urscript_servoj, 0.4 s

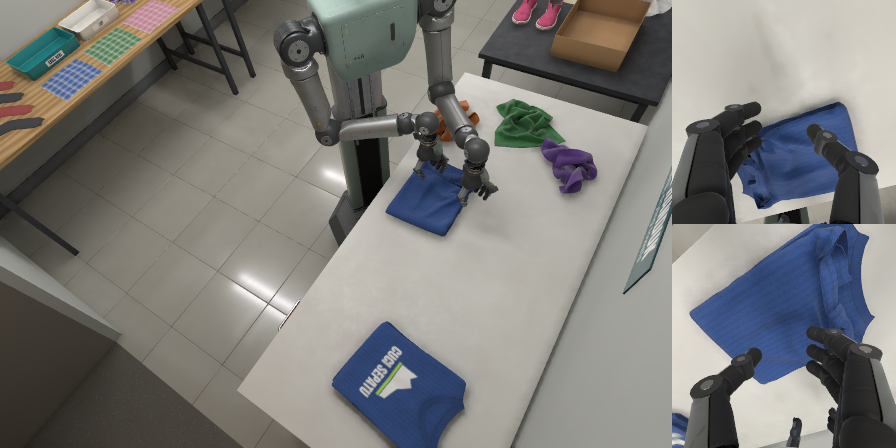R joints 9 -1 -61 101 17 -102 -56, 345 106 945, 9 4 -100, -18 98 2, 52, tips 0 -35 145, 23 34 147, 0 34 147, -23 34 146. L joints 7 2 -11 99 4 -100 107, 517 187 942, 9 3 -100, 19 -98 -1, 52, tips 0 36 145, 23 -34 147, 0 -34 146, -23 -34 147. Torso joints 934. Base. Camera 1257 -408 2266, -54 7 -84, 34 93 -14
servoj([0.1505, -0.0189, -1.0636, 1.7583, 0.2942, -1.7795, -0.9711]) # right
rq_move(151) # right
set_thumb([0.000, -0.035, 0.145]) # right
set_index([0.023, 0.034, 0.147]) # right
set_middle([0.000, 0.034, 0.147]) # right
set_ring([-0.023, 0.034, 0.146]) # right
servoj([0.1256, 0.0344, -0.1855, 1.7251, 0.0736, -1.7538, 1.8711]) # left
rq_move(150) # left
set_thumb([0.000, 0.036, 0.145]) # left
set_index([0.023, -0.034, 0.147]) # left
set_middle([0.000, -0.034, 0.146]) # left
set_ring([-0.023, -0.034, 0.147]) # left
set_torso([0.934])
set_base([0.000, 0.000, 0.0000])

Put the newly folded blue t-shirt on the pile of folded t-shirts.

servoj([0.1484, 0.0261, -1.0727, 1.7934, 0.3889, -1.8019, -0.7864]) # right
rq_move(149) # right
set_thumb([0.000, -0.036, 0.145]) # right
set_ring([-0.023, 0.034, 0.147]) # right
servoj([0.1376, -0.0003, -0.1451, 1.7005, -0.0298, -1.7578, 1.6647]) # left
rq_move(149) # left
set_index([0.023, -0.035, 0.147]) # left
